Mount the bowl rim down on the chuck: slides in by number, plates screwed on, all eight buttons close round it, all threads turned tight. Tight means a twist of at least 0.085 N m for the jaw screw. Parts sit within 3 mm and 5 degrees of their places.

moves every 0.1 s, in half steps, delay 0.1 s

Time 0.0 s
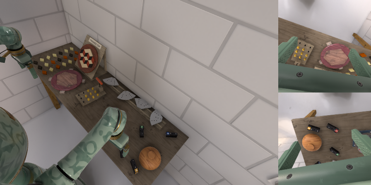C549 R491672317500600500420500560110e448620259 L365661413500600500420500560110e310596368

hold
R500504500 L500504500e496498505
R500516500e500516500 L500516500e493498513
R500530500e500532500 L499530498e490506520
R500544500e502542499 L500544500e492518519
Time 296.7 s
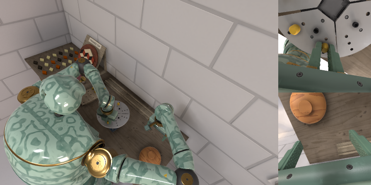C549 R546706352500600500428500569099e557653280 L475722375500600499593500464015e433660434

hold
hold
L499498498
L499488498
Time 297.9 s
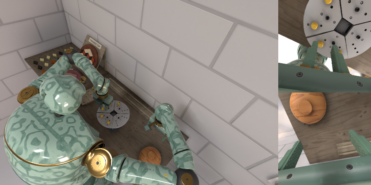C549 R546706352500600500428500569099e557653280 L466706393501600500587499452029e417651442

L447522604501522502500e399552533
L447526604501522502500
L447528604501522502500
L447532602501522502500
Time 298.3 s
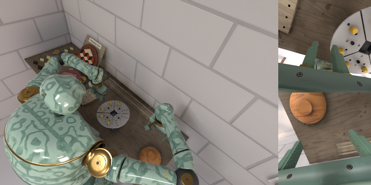C549 R546706352500600500428500569099e557653280 L455711416501600499578499438029e393662450

L449538600503522500500
L452550595502520499500
L455562585500518500500
L466568567501514502500
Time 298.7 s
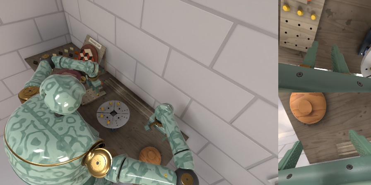C549 R546706352500600500428500569099e557653280 L444720437501600499568499427029e374672449

L479568541503510500500
L490558520
L495540506
L498522501
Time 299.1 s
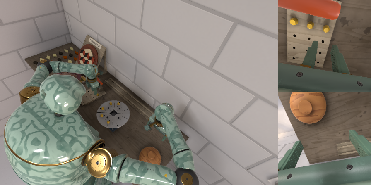C549 R546706352500600500428500569099e557653280 L440733445501600500563499423029e367681447

hold
L499502498
L499500498
hold
L505504504
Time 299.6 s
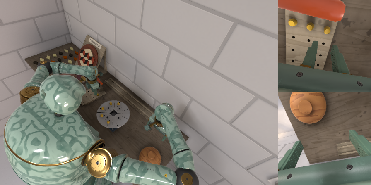C549 R546706352500600500428500569099e557653280 L440735445501600500564500423029e367682447

L517516512
L523528517
L522538519
L514538512500502500500
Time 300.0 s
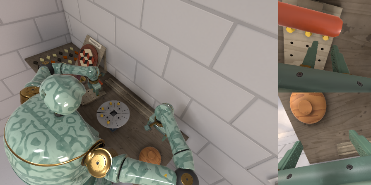C549 R546706352500600500428500569099e557653280 L443739448501600500564500423029e370685447

L506530505
L503516500
L500506500
hold
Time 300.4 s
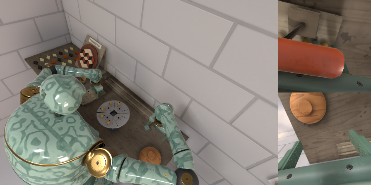C549 R546706352500600500428500569099e557653280 L445745449500600500563499422029e373688446

hold
L499498498500500500471
hold
hold
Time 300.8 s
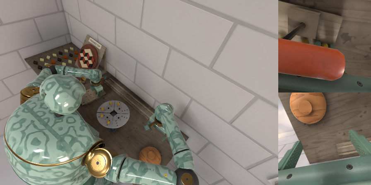C549 R546706352500600500428500569099e557653280 L445746449501600500563500422015e373688446

hold
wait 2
L500482500
L500462500
L505438496
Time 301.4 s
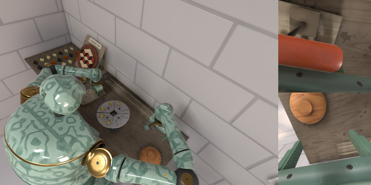C549 R546706352500600500428500569099e557653280 L445743449501600500563500422015e372688446

L511422489
L529414472500504500500
L545414457500506500500
L561424445498508501500
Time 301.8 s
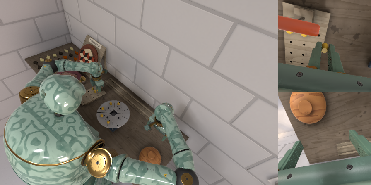C549 R546706352500600500428500569099e557653280 L449726445501600500561500421015e376679449

L570440436498510501500
L577454430500510500500
L582464427500512500500
L584472425500512500500
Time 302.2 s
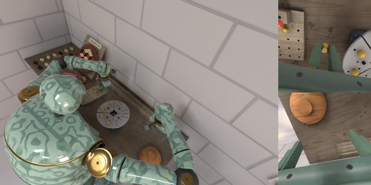C549 R546706352500600500428500569099e557653280 L465714431500600500556500417015e393670450

L583478424499512498500
L583484424500512497500
L583488424500510497500
L581496425499510498500
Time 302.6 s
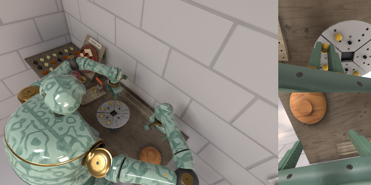C549 R546706352500600500428500569099e557653280 L483710415500600500548500412015e415665445

L577506430499510498500
L560522446500508497500
L540532464500506497500
L519532483
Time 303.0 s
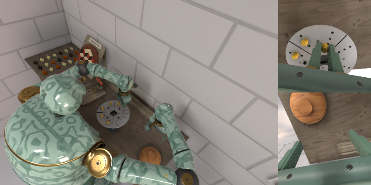C549 R546706352500600500428500569099e557653280 L498713401500600500542500409015e433665434

L505526494500502500500
L499514498
hold
hold
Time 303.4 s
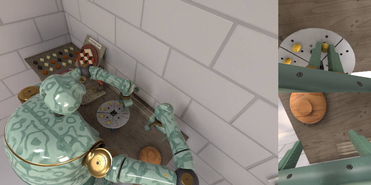C549 R546706352500600500428500569099e557653280 L500717400500600500541500409015e436669432

L500498500
L500500500
L500504500
L499508498
L497508500
L497510500
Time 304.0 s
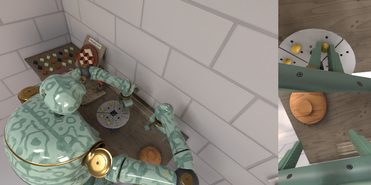C549 R546706352500600500428500569099e557653280 L500718400500600500541500409015e436670432

L499510498e497518500
L499510498
L500510500
L499512498
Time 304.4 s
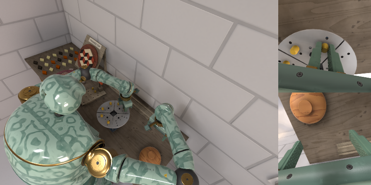C549 R546706352500600500428500569099e557653280 L500720400500600500541500409015e436673432

L499514498
L499516498
L499518498
L500500500
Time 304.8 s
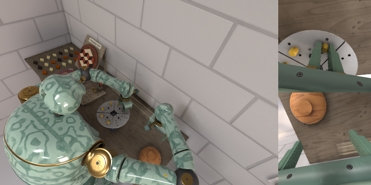C549 R546706352500600500428500569099e557653280 L500722400500600500541500409015e435674432

hold
hold
L499500498
hold
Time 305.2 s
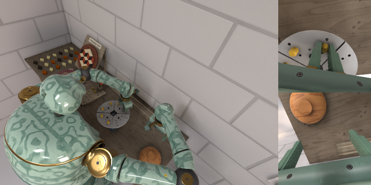C549 R546706352500600500428500569099e557653280 L500722400500600500541500409015e436674432

hold
R499504488500490500471 L499498498499500498514
R499510476500478500500 L498496497
R498518461500464500500 L499480498
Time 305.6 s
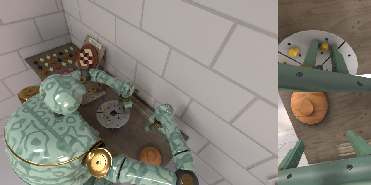C549 R546707350500600500424500566076e557654279 L500721400501600499541499409029e435674432

R498526451500452500500 L495462504
R496530440500442500500 L476452518501496502500
R497534431500434500500 L454452535501494502500
R497538431500434500500 L430468554500492500500
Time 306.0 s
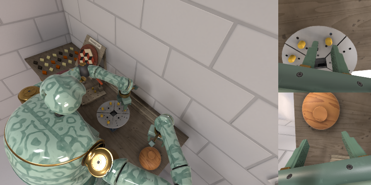C549 R546713339500600500405500532070e554661269 L497713403500600500542500409029e433669434

R496542435500436500500 L413486570500490500500
R495542448499448498500 L405500576498490501500
R498540461499462498500 L405508576498490501500
R499534478500478500500 L406512575500488503500
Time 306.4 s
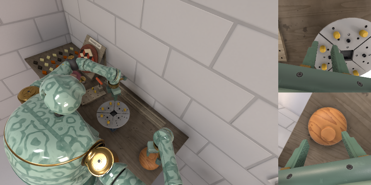C549 R545722326500600500400500490070e546668255 L478711417501600500548499413029e415666445

R500524490 L406514575500488503500
R500512497 L405516576500490500500
R500502500497500500500 L403518574500490500500
L405524573501490502500e395526498
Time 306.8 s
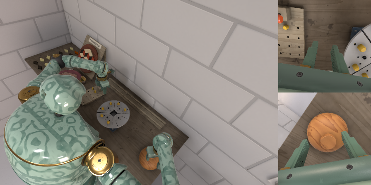C549 R545726324500600500401500484070e544670251 L458714433502600500555499417029e391669450

R500500500500500500500 L409532572501490502500
L416546568500490503500
L424558559500492503500
L448564540501494502500
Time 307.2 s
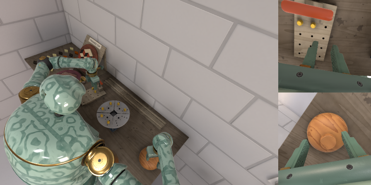C549 R545726324500600500401500483070e544670252 L439722448501600499561499421029e369675448

L470562523
L487546510
L496530501
L499514498
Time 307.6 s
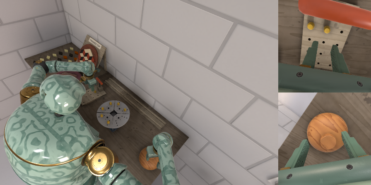C549 R545726324500600500401500484070e544670252 L433734453500600500563500422029e362681445

hold
hold
L512510509500498500500
L521524517
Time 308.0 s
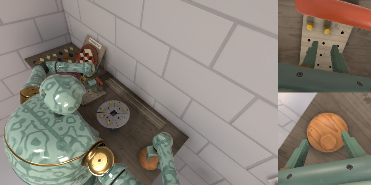C549 R545726324500600500401500484070e544670252 L434735453500600500563500422029e361682445

L523536517
L519540515
L512534509
L504522502
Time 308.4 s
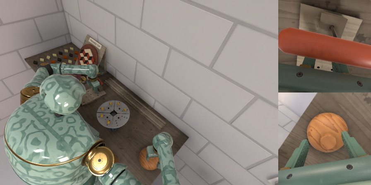C549 R545726324500600500401500484070e544670252 L438743457500600500564500423029e367686446

L500510500
hold
L500500500
L500500500500500497471
hold
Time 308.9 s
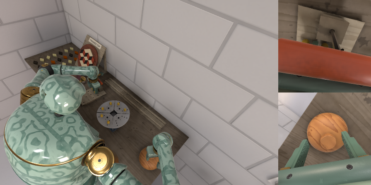C549 R545726324500600500401500484070e544670252 L438746457500600500564500423029e367688445

L499498498500500500500
hold
hold
hold
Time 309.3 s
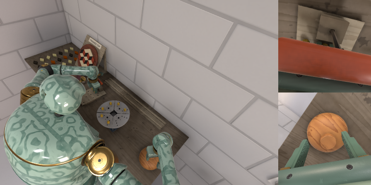C549 R545726324500600500401500484070e544670252 L438746457501600500564499423015e367688445

L500482500
L502462499
L504440495
L509422488
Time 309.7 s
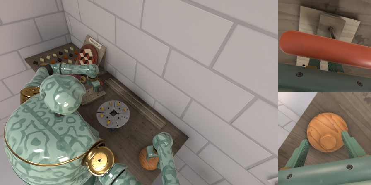C549 R545726324500600500401500484070e544670252 L439740457501600500564499423015e367686446

L524412472
L539412455
L552422440
L562436430
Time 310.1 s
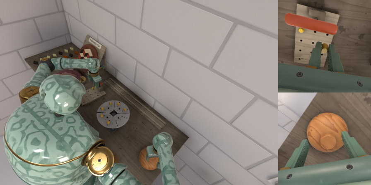C549 R545726324500600500401500484070e544670252 L445722450501600500564500423015e371677448

L567452423
L569462419
L572468417
L574474415
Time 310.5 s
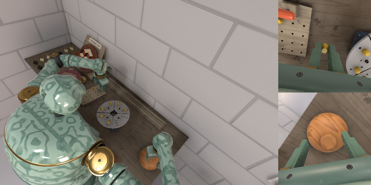C549 R545726324500600499401500484070e544670252 L460712433500600500563500423015e388669450

L572476414
L572476417
L572478417
L572478414
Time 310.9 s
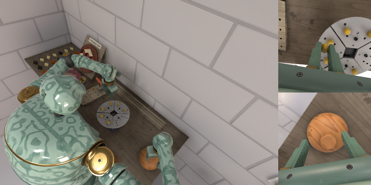C549 R545726324500600499401500484070e544670252 L476707415500600500563500423015e409662447

L572484414
L574494415
L570512421
L562530427
